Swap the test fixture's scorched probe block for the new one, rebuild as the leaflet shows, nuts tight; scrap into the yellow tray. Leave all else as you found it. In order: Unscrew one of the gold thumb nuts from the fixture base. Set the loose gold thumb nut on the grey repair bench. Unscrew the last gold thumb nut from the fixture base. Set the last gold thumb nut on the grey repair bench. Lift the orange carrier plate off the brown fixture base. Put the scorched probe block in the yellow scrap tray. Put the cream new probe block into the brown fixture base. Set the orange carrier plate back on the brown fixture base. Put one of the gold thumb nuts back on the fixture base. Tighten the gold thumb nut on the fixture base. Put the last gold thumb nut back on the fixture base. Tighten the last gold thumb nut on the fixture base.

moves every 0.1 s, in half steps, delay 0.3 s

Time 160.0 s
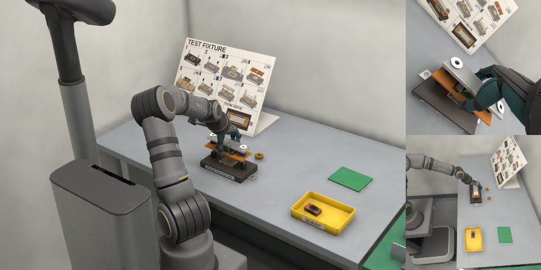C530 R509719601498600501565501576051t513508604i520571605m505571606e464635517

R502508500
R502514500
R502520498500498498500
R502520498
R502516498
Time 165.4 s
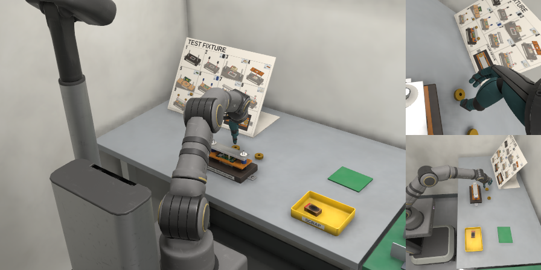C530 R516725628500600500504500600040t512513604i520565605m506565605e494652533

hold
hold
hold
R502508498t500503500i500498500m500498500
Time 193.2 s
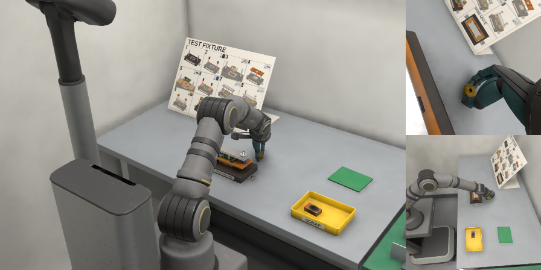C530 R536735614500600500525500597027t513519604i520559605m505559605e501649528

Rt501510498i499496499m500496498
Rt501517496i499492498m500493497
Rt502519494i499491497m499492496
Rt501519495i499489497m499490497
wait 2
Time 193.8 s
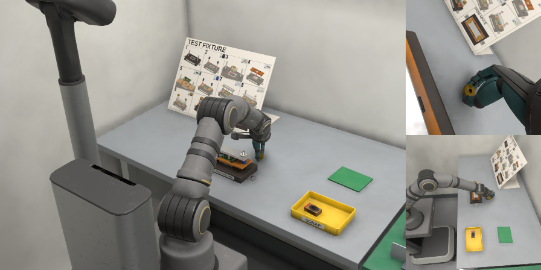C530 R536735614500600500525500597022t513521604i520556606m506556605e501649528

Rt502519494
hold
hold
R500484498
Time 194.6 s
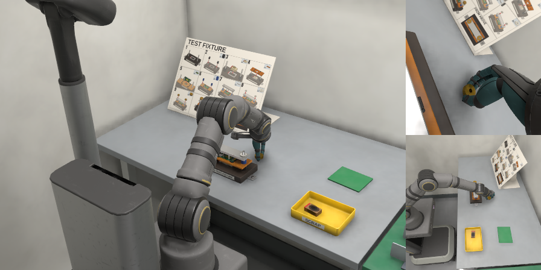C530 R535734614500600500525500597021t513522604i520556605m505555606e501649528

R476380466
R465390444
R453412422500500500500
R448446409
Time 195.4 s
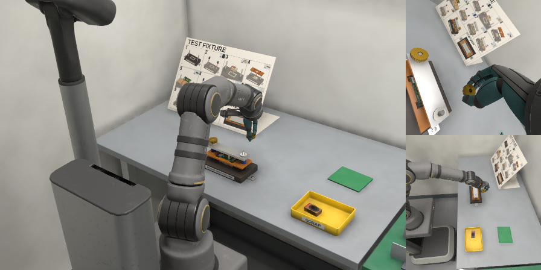C530 R527707601500600501525499597021t513522604i520556606m505555606e491631512

R489522478
R496516489
hold
hold
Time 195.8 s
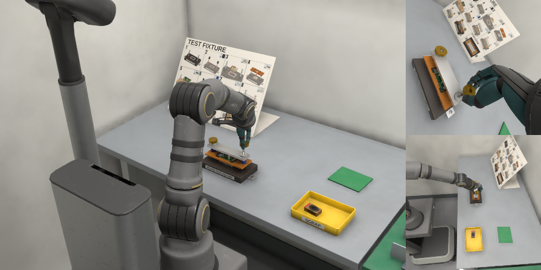C530 R521709592500600501525499597021t513522604i520556606m505555606e488626503

hold
R500500500
R500502500
R502506502
R502510500
R502512500
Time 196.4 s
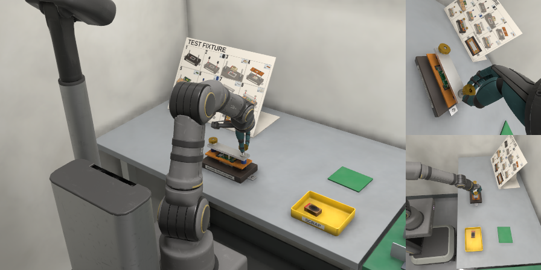C530 R521711591500600500525500597021t513522604i520556606m505555606e488626502

R502512500
R502514500
R502498500
hold
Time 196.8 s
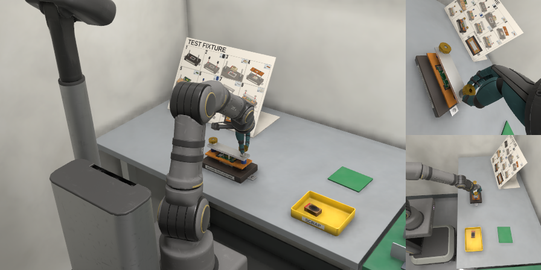C530 R521712591500600500525500597021t513522604i520556606m505555606e488626503

hold
hold
hold
hold
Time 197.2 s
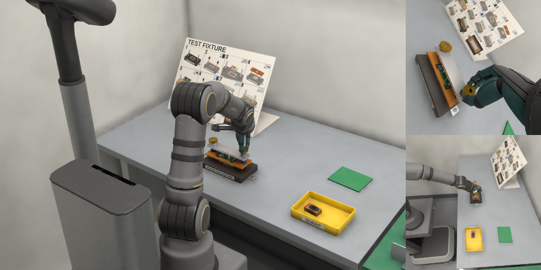C530 R521712591500600500525500597021t513522604i520556606m505555606e488626503

R502500502
R505502503
R503504503
hold
R498500500
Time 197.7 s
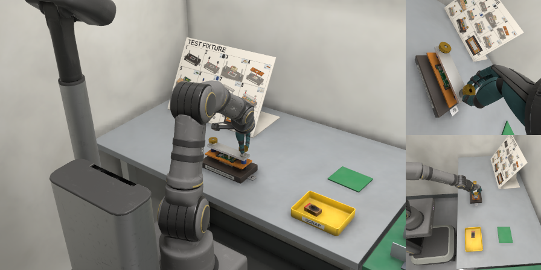C530 R521712591500600500525500597021t513522604i520556606m505555606e488627503

hold
R498500498
R497500497
R499500496
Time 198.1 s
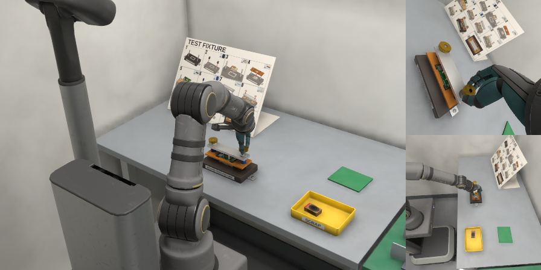C530 R521713591500600500525500597021t513522604i520556606m505555606e488627504

R501498494
Rt501518495i498489497m501490496
R503498495
R503500497
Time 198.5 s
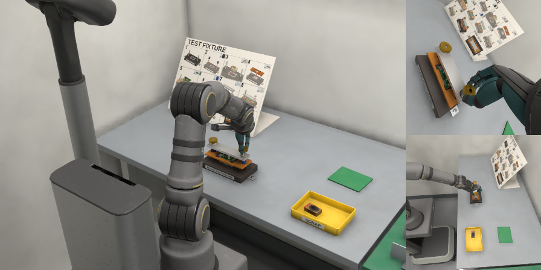C530 R521713591500600500525500597021t513522604i520556606m505555606e488627503

R505500497
R506500499
hold
R504498501
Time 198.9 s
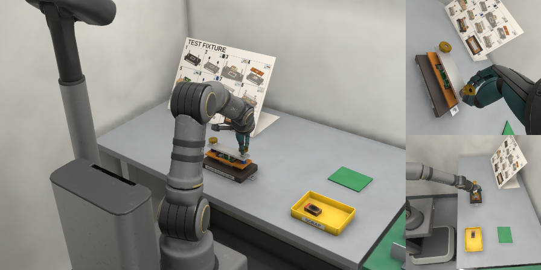C530 R521713591500600500525500597021t513522604i520556606m506556606e488626503

R503498503
R500498502
R500500498
R500500498
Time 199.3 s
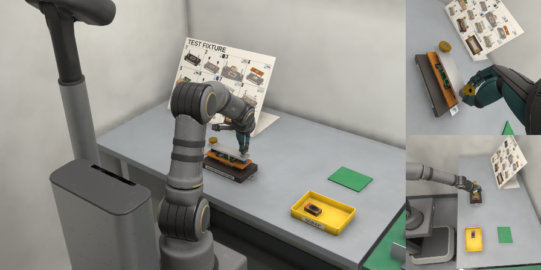C530 R521713591500600500525500597022t513522604i520556606m506556606e488627503

hold
hold
Rt503519494m499491496
R500500498
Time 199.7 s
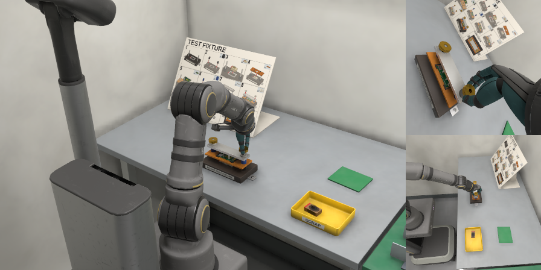C530 R521713591500600500525500597022t512521605i520555606m506555606e488627503

R500502498
R500504498
R502506500
R502508500
hold
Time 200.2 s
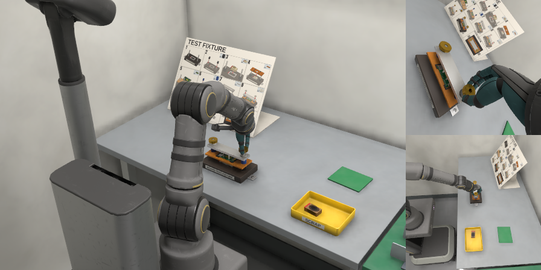C530 R521713591500600500525500597021t513521604i520555606m506555605e488627503

hold
hold
R500504498498528500500
R500504498498554500500
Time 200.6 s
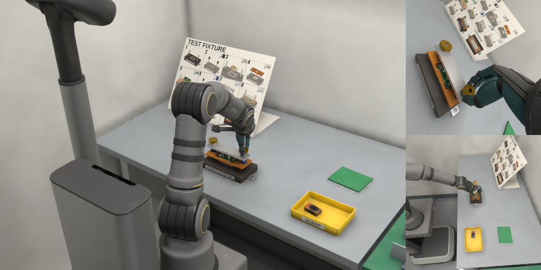C530 R521714591500600500525500597021t514522604i520556606m506555605e489627504

R500504498500578500500
R500504498500592500500
R500502498502590500500t501512497i498492498m500493498
R500500500502566498500t500503500i500498500m500498500
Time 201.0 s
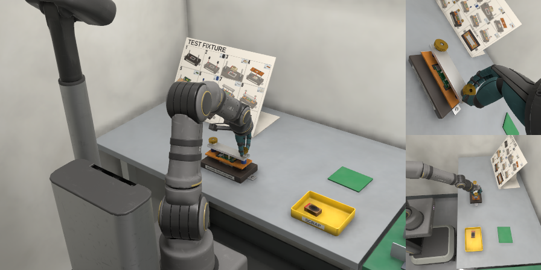C530 R521714591500600499540501592021t513522604i520556606m506556605e486627505

Rt500499500i500501500m500501500
Rt501498500i500501500m500501500
Rt501498500i500502500m500502500
R502500500t501498500i500502500m500502500
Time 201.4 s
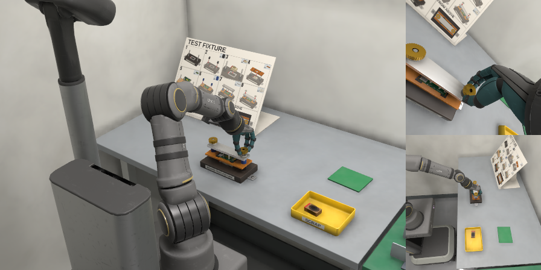C530 R521714591499600500575500566023t512521604i521557606m506557606e471630510

Rt500494500i500508500m500506500
Rt500489500i499512499m500511499
Rm500511499
Rt500493500
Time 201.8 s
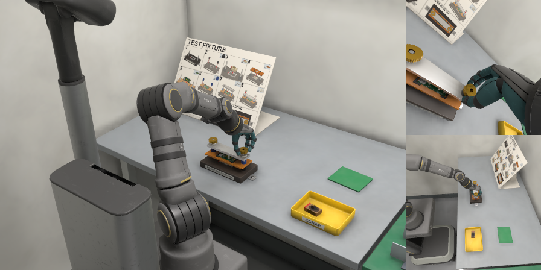C530 R521714591500600500577500564029t513518604i521560606m506560606e468631511

hold
hold
R504500501
R514500509
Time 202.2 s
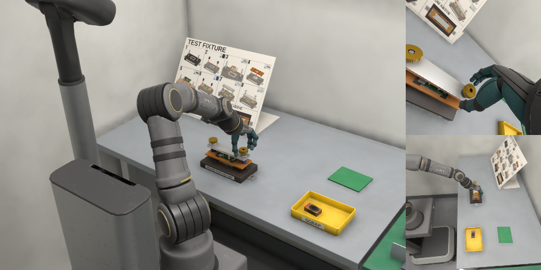C530 R521714591500600500577500564050t513508605i520571605m506571605e468631511

R520500518
R518500529
R513500534500498500500
R511498534
R515500534500496500500
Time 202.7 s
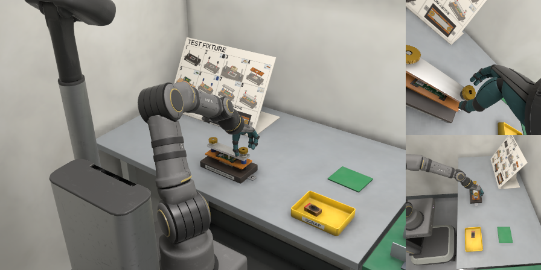C530 R522714592500600500577500564050t513508605i520571605m506571605e469631513

R524498526500496500500t502507500
R530500518t500510500
R536498505502496500500t498511500
R537500492502496500500t495512500
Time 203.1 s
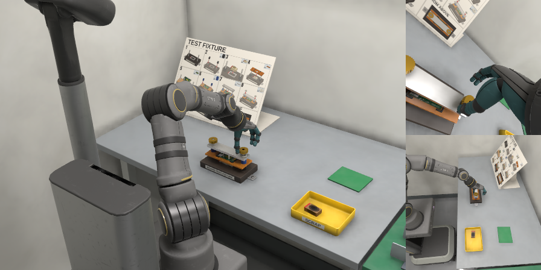C530 R524714597500600500577500564057t513501604i520571605m506571605e471634517

R530500479t492510500
R522500469500496500500
R509500465500494500500t487501500
R493502467t490496500
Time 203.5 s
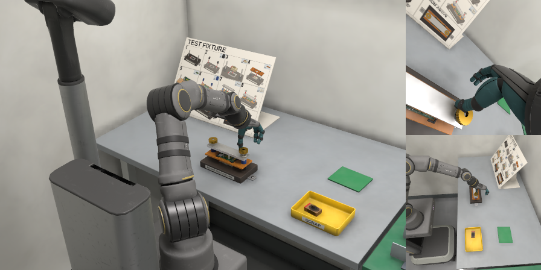C530 R528714600500600501575500566048t522510604i520571605m506571605e474634518

R482502473498494500500t493493500
R473502481t497490500
R470500494500496500500t500491500
R471500506t503491500
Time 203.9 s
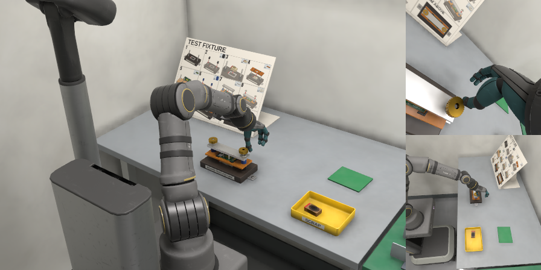C530 R530714595500600500574500567041t508517604i520571605m506571605e475632515

R475500518500496500500t505493500
R481500527t508495501
R493500532500496500500t510499501
R505500534t511502501
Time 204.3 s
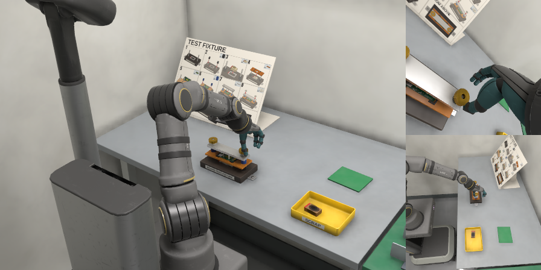C530 R525714594500600500572500569051t504508603i520571605m506571605e473631513

R518500529t509506501
R529500520500498500500t505508500
R534498507500496500500t501510500
R536498494t498511500
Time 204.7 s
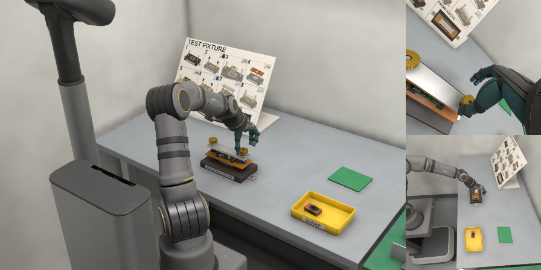C530 R523714598500600500571500571059t514500604i520571605m506571605e474633516

R531500483500496500500t495509500
R525500472500496500500t494507500
R513502466t491502501
R498502464500494500500t489497501
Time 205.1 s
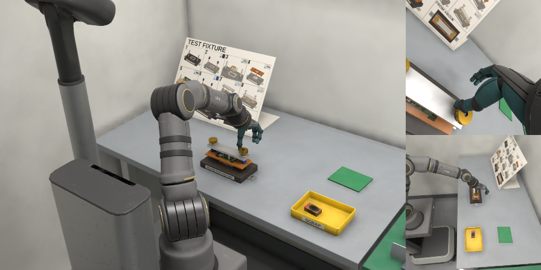C530 R527714600500600500570500572050t524508604i520571605m506571605e477633517

R485504468t487491501
R475504477500494500500t487486501
R467504489t491482501
R468502503500496500500t497482500
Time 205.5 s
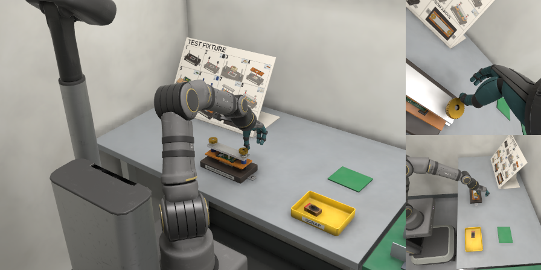C530 R530714597500600500569500572036t519522603i520571605m506571605e478632515

R472502514500496500500t502486500
R481500525t506491500
R492500530500496500500t507496500
R504500530t507501500
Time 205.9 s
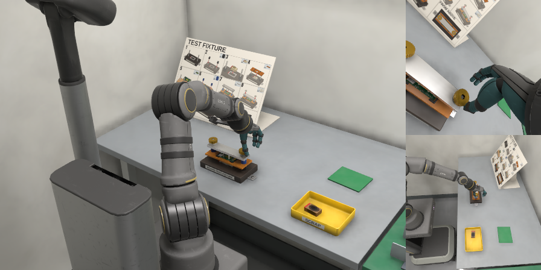C530 R525715594500600500567500574050t503508604i520571605m506571605e476630512

R516500527500496500500t507504501
R527498521t505508501
R533498509500496500500t502510501
R536498496t498512500
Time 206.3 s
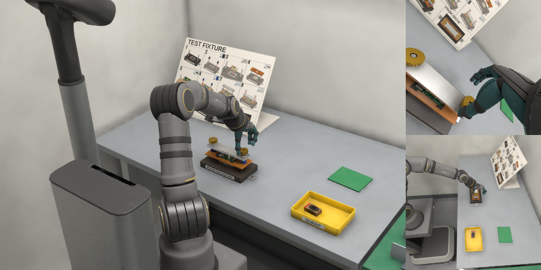C530 R523715598500600500565500576061t509497604i520571605m506571605e476632514

R534500485500496500500t494513500
R527500474500496500500t492511500
R520500467500494500500t489510500
R508502461t486505500
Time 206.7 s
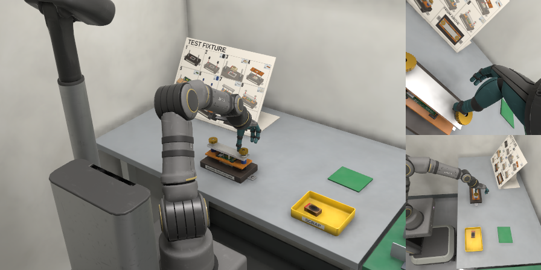C530 R526715601500600500564500577057t522501604i520571605m506571605e478633517

R492502465500494500500t485496501
R478504474t484490501
R470504486498494500500t488486501
R467502499t494484500
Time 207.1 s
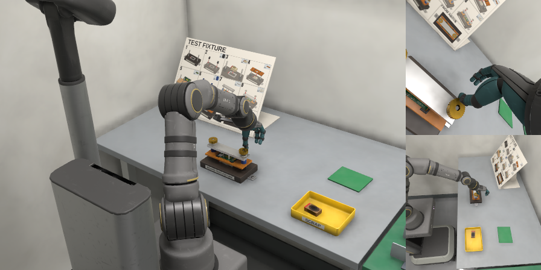C530 R529714597500600501563500578037t520521603i520571605m506571605e480631514

R470502513t500486500
R476500522500496500500t505489500
R488500529t509493501
R500500531500496500500t512498502
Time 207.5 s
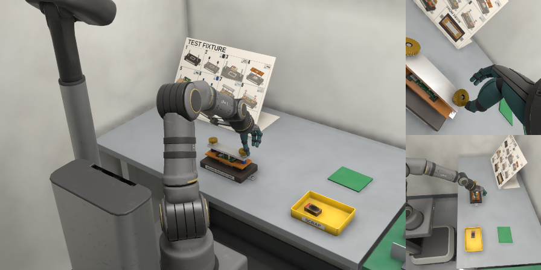C530 R525715594500600500561500579048t501511603i520571605m506571605e479630511

R513498530t513502502
R524500526500496500500t511507501
R532500514t506511501
R537500502502496500500t501513500
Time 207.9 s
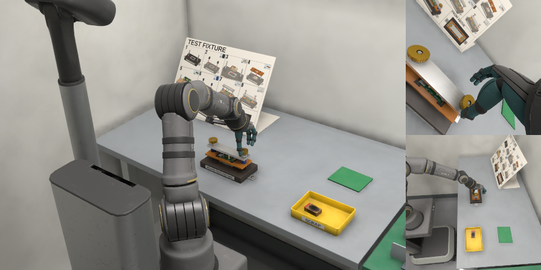C530 R522715598500600499559501581062t508497603i520571605m506571605e479631514

R538500488t496513500
R534500478502496500500t492512500
R526500468500496500500t488510500
R512502461498494500500t485504501
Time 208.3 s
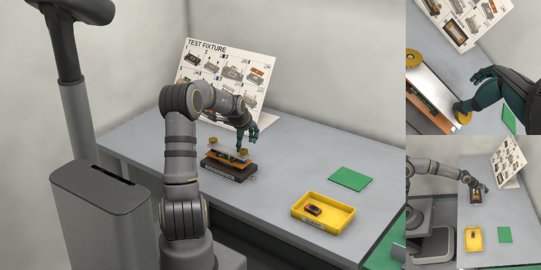C530 R526715601500600500558501582056t524502604i520571605m506571605e482632516

R492502461498494500500t486497501
R473502469t489492501
R464502483500496500500t493489500
R464500493500496500500t497488500
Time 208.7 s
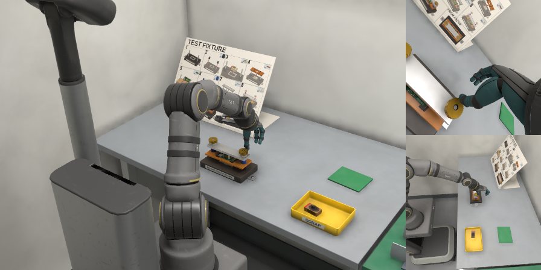C530 R529715597500600500557500582039t516520603i520571605m506571605e484630512

R475500499t502491500
Rt505493501
R496500501t506496501
Rt506500501
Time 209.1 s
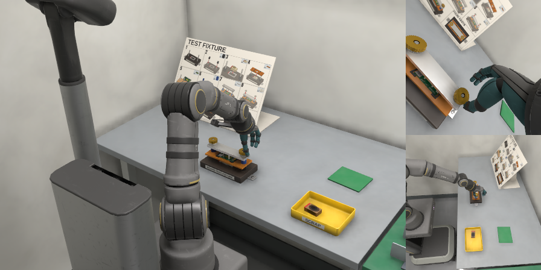C530 R524715594500600500555500584049t504509603i520571605m506571605e481629510

Rt504503500
hold
R495500507t502504500
R489500517
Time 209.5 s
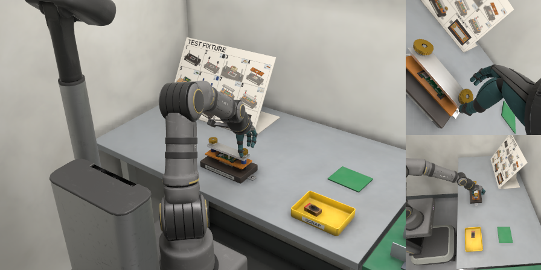C530 R523715594500600500554500584054t510504604i520571605m506571605e481629510

R486500530500494500500t502504500
R492500537500486500500t502505500
R502500538500480500500t502506500
R514500536500476500500t501507500
